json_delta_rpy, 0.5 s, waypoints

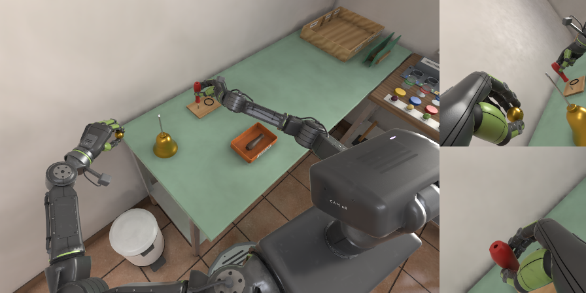R 768 -84 130, 61 63 -47, 72 -70 0, 21, tips 15 28 124, 24 65 126, 6 63 125, -10 42 56, -22 42 51. L 614 288 211, 45 -50 -74, -50 54 -68, 18, tips 14 -30 124, 22 -63 125, 4 -63 126, -13 -57 122, -28 -59 109. Base. Camera 56 287 855, 47 -34 -82, -51 -86 7

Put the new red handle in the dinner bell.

{"right": {"position": {"x": -42.1, "y": 73.2, "z": 64.1}, "rotation": {"roll": -0.1, "pitch": 0.1, "yaw": 5.4}, "grip": 0.06, "thumb": {"thumb_x": 1.3, "thumb_y": 14.2, "thumb_z": -3.8}, "index": {"index_x": -0.9, "index_y": -7.5, "index_z": -1.9}, "middle": {"middle_x": -0.3, "middle_y": -5.4, "middle_z": -2.1}, "ring": {"ring_x": -0.1, "ring_y": 0.2, "ring_z": -0.1}, "little": {"little_x": 0.6, "little_y": -0.8, "little_z": 0.7}}, "left": {"position": {"x": -0.2, "y": 0.3, "z": 0.2}, "grip": 0.02, "thumb": {"thumb_x": 2.0, "thumb_y": -8.0, "thumb_z": -2.0}, "index": {"index_x": -0.4, "index_y": 3.9, "index_z": -0.8}, "middle": {"middle_x": 0.4, "middle_y": 3.7, "middle_z": -2.0}, "ring": {"ring_x": 0.0, "ring_y": 0.1, "ring_z": 0.0}, "little": {"little_x": 0.1, "little_y": -0.9, "little_z": 0.0}}, "base": {"forward": 0.5, "left": 0.3, "turn_left": 0.0}}
